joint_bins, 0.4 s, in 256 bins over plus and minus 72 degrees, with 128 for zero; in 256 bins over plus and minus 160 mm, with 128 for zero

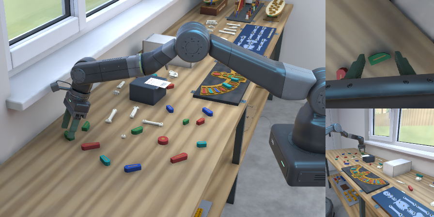R joints 7 79 24 12 61 -35, 869 -122 31, 31 14 -94, 41 -91 0, 62. Torso joints 427. Base. Camera 623 1234 833, -5 -88 -47, -100 4 3

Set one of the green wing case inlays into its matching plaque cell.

128 129 129 128 126 128 143 128 128 128 128
